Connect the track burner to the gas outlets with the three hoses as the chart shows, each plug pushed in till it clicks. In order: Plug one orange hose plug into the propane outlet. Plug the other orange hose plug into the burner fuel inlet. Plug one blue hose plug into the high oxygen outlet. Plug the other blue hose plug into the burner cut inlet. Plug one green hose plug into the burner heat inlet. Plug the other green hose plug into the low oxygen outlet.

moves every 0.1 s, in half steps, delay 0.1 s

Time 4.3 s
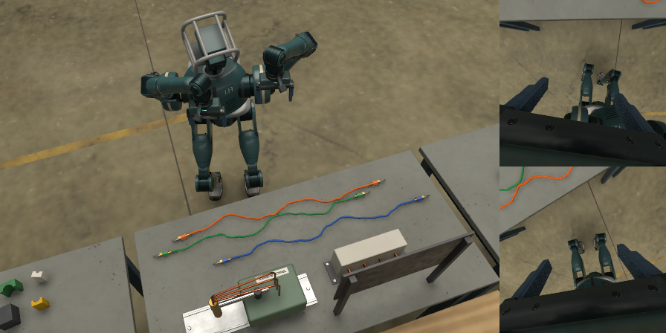C556 R443795496500600501400500493110e388775533 L508788520500600499400500494110e539769578

hold
R500496500 L500496500
R500486500e500486500 L500486500e500486500
R500470500e497468500 L500472500e500470500
R500458500e500458500 L500458500e500458500
R500448500e507456502 L500448500e496456498
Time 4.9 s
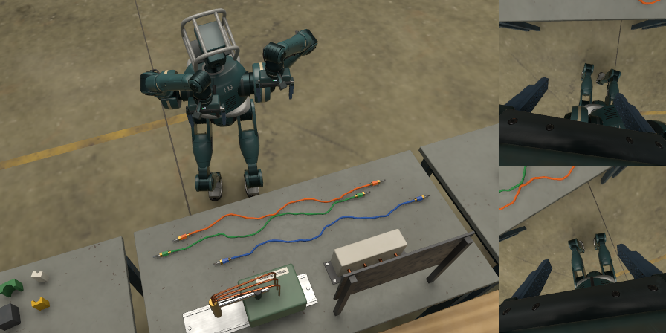C556 R443791496500600501400500493110e388772533 L508783520500600499400500494110e539765578

R500448500e507456502 L500448500e496456498
R500456500e501458502 L500456500e500456500
R500458500e501456502 L500458500e498458501
R500458500e501458502 L500458500e500458500
R500460500e499460498 L500460500e500458500
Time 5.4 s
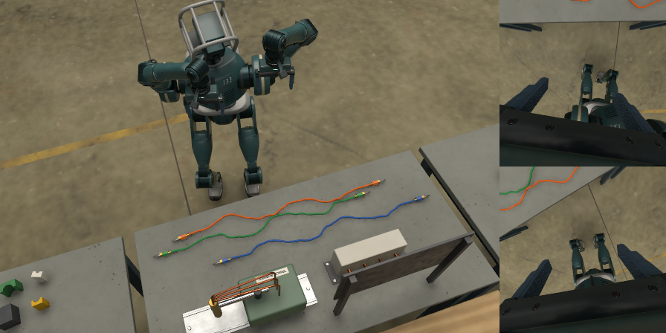C556 R443778496500600501400500494110e389760533 L508770520500600499400500494110e538754577

R500460500e499460498 L500460500e500458500
R500460500e499460498 L500460500e500458500
R500460500e499460498 L500460500e500460500
R500462500e499460498 L500462500e503460500
R500470500e490460497 L500470500e507462502
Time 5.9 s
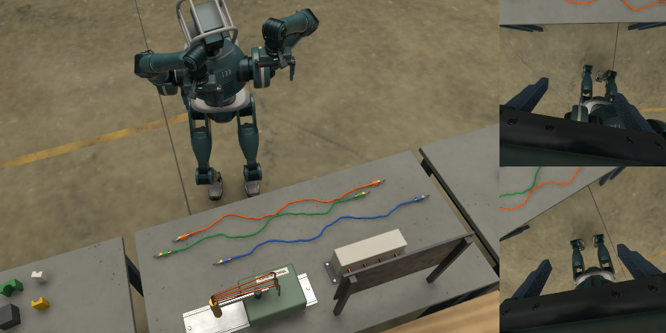C556 R443767496500600501400500493110e389749533 L508759520500600499400500494110e538743578

R500486500e490476497 L500486500e507476502
hold
hold
hold
hold
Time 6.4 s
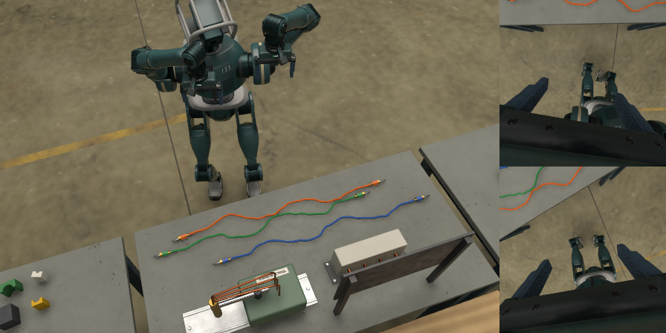C556 R443764496500600501400500494110e387744533 L508757520500600499400500494110e539738578

B501501501
B507504504
B516510509
B527517515
B537524521
B545529525
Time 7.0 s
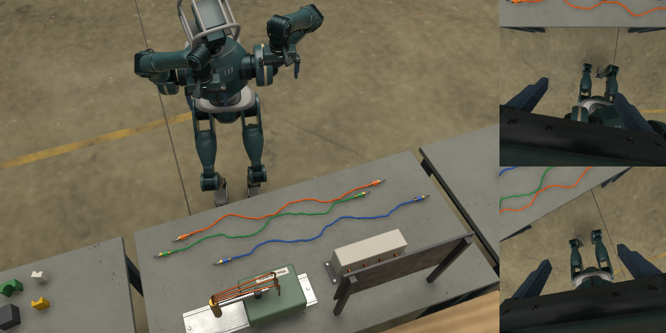C556 R450764491500600500400500491110e393744525 L513756516500600499400500492110e544738574

B550532528
B553534530
B554536531
B554536531
B552534530
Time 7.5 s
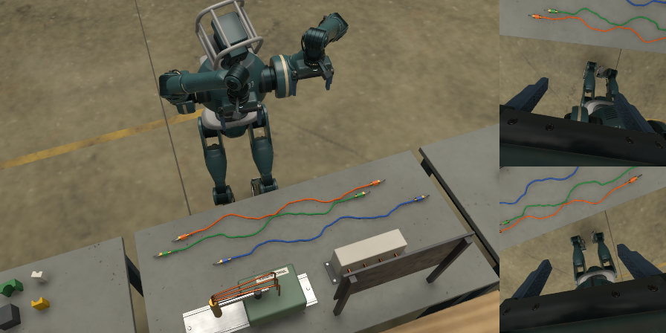C556 R481764467500600501402500481110e421744496 L542757499500600499402500481110e566738560

B548531528
B541527524
B533522519
B524515514
B514508508
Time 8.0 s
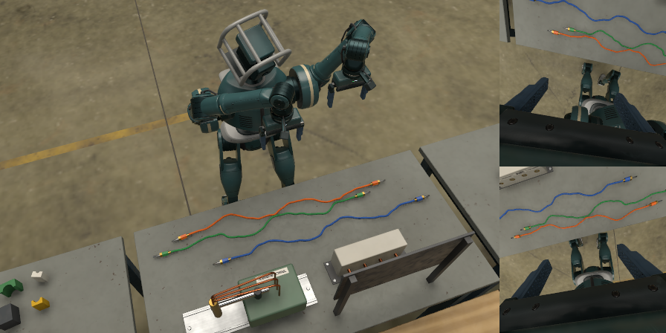C556 R512764448499600501404499471110e449744472 L569757486500600499404499472110e587738550

hold
hold
hold
hold
hold
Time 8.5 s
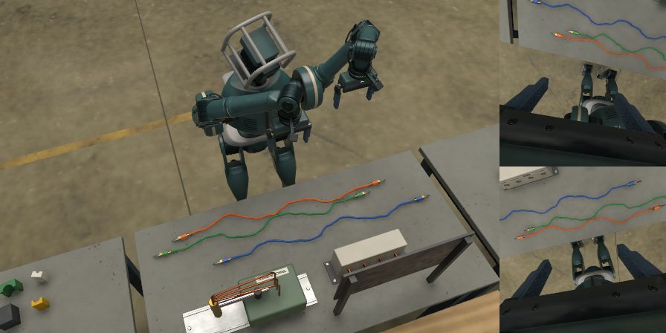C556 R515764447500600501405500470110e453744469 L572756485500600499404500470110e589738549

hold
hold
R482514496497506500460e468490501 L511522512500492500460
R462532489496514498460e437488500 L526546521500486500460
R442546486493522498460e412494494 L537564532500478500460
